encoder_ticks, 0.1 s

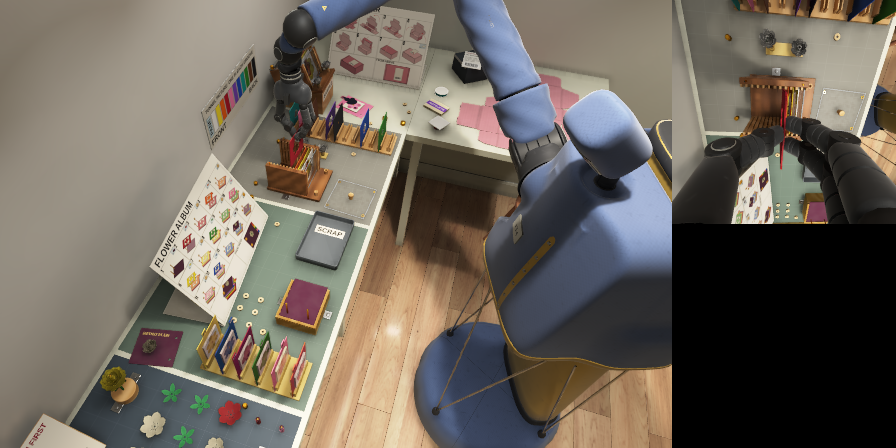R joints -28 136 21 103 -61 38 -28, 708 -490 217, -3 9 -100, -94 33 5, 0, tips 0 -10 176, 15 9 177, -15 9 177. Torso joints 546. Base. Camera 626 655 1204, -2 -62 -78, -100 3 1
1726,3590,2282,3222,1351,2485,1730,0,0,-10,176,15,9,177,-15,9,177,546,0,0,2048

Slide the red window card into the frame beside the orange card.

1725,3586,2279,3223,1354,2480,1729,0,0,5,168,15,-2,172,-15,-4,172,546,0,0,2048
